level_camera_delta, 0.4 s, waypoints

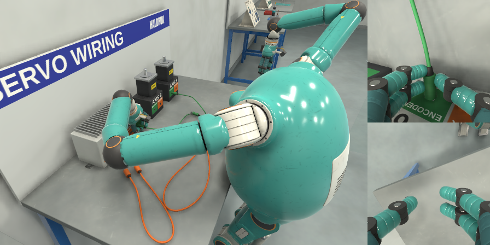R 427 503 1197, -1 100 0, -67 -1 -75, 27, tips 0 -22 145, 12 21 147, -12 21 147. L -192 647 913, 18 86 47, -43 50 -75, 8, tips 0 15 145, 12 -10 146, -12 -11 147. Base. Camera 699, 0 57 82, 100 0 0

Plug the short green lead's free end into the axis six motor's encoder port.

R500500500500500500499t500500500i500500500m500500500 L500500500500500500519t500508501i500487501m500488500
